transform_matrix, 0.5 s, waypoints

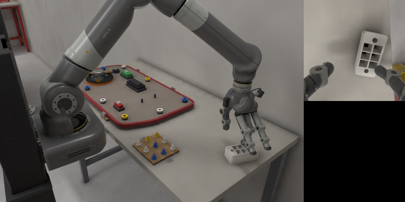R 591 -235 951, -1 -2 -100, -14 -99 2, 77, tips 0 -51 176, 30 125 157, 0 49 178, -30 125 157. Base. Camera -52 -757 1516, 43 76 -48, 86 -50 -2
matrix: 0.990 -0.139 -0.010 0.591 -0.139 -0.990 -0.023 -0.235 -0.006 0.024 -1.000 0.951; gripper: 0.077; thumb: 0.000 -0.051 0.176; index: 0.030 0.125 0.157; middle: 0.000 0.049 0.178; ring: -0.030 0.125 0.157
base: 0.000 0.000 0.000

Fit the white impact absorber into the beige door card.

matrix: 0.962 -0.271 -0.010 0.598 -0.271 -0.962 -0.026 -0.275 -0.003 0.028 -1.000 0.934; gripper: 0.078; middle: 0.000 0.050 0.178; ring: -0.030 0.124 0.157
